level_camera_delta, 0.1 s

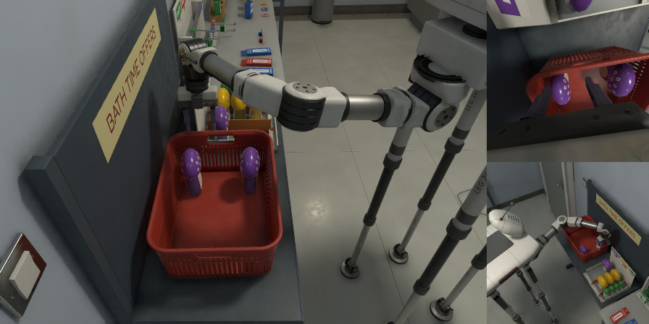R -144 641 855, 0 99 -17, 100 1 6, 65. Base. Camera 839, -2 68 73, 100 2 0

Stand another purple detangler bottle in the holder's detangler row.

R474510463492499499500
